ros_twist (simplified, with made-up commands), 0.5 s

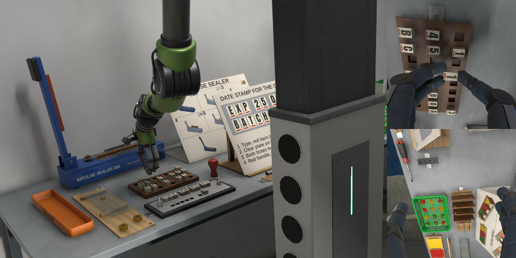R 529 -683 361, 0 0 -100, 100 0 0, 126, tips 0 -75 146, 12 74 147, -12 74 147. L 561 104 59, 0 0 -100, 100 -1 0, 15, tips 0 16 145, 12 -16 146, -12 -16 146. Base. Camera -760 778 605, 80 -53 -28, -57 -82 -9

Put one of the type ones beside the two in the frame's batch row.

right_twist: {linear: {x: -0.001, y: 0.000, z: 0.000}, angular: {x: 0.00, y: 0.00, z: 0.00}}
right_gripper: {position: 0.126}
right_thumb: {thumb_x: 0.000, thumb_y: 0.000, thumb_z: 0.000}
right_index: {index_x: 0.000, index_y: 0.000, index_z: 0.000}
right_middle: {middle_x: 0.000, middle_y: 0.000, middle_z: 0.000}
left_twist: {linear: {x: -0.196, y: -0.049, z: 0.003}, angular: {x: 0.00, y: 0.00, z: 0.00}}
left_gripper: {position: 0.000}
left_thumb: {thumb_x: 0.000, thumb_y: 0.000, thumb_z: 0.000}
left_index: {index_x: 0.000, index_y: 0.000, index_z: 0.000}
left_middle: {middle_x: 0.000, middle_y: 0.000, middle_z: 0.000}
cmd_vel: {linear: {x: 0.000, y: 0.000}, angular: {z: 0.000}}
